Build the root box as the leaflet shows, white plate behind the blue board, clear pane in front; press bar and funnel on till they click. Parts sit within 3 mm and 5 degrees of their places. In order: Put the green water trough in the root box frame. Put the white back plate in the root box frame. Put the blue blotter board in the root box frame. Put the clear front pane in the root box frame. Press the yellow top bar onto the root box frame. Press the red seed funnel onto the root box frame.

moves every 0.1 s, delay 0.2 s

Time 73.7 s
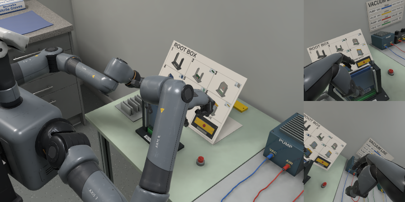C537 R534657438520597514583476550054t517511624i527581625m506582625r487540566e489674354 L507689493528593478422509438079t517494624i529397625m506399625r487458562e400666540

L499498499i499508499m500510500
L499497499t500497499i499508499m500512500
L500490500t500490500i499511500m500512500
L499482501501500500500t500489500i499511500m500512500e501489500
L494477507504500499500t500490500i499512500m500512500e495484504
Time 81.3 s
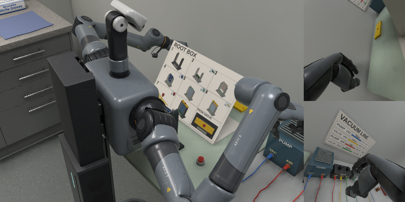C537 R599657422523597504596476512054t517511624i527581625m506582625r487540566e522673361 L545714625540586530409534524012t517468623i525439624m506439624r487460567e422656595

hold
hold
hold
hold
hold
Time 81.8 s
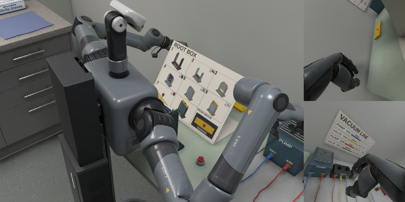C537 R598657421524597504596476512054t517511624i527581625m506582625r487540566e522673361 L545714625540586530409534524012t517468623i525439624m506439624r487460567e423656595

L502501499
L507503492498503501500
L515505482495507501500
L524508472493510501500
L530510465491512501500
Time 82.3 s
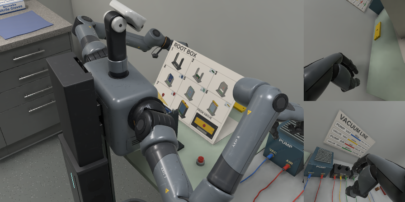C537 R598657421524597504596476512054t517511624i527581625m506582625r487540566e522673361 L546715623540587528409534525012t517468623i525439624m506439624r487460567e424656596

L533509462490513501500
L533508461490512501500
L534505460490511501500
L534503461490510500500
L534502461490509499500
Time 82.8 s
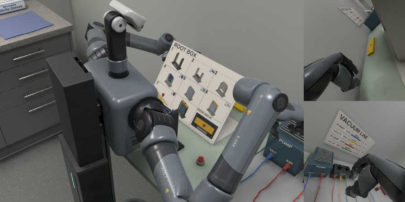C537 R598657421524597504596476512054t517511624i527581625m506582625r487540566e522673361 L560719606542590507415537538012t517468623i525439624m506439624r487460567e438666601

L534500461490509498500
L534498461490508498500
L534496461490506498500
L534495461489505498500
L532494464490505497500
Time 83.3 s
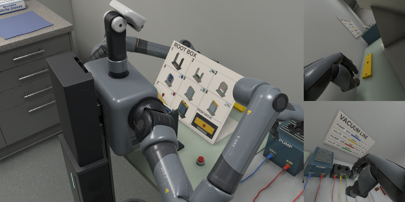C537 R598657421524597504596476512054t517511624i527581625m506582625r487540566e522673361 L581720580542589480424546545012t517468623i525439624m506439624r487460567e457677601

L526494471493503497500
L517496480495502498500
L508498490497501499500
hold
hold
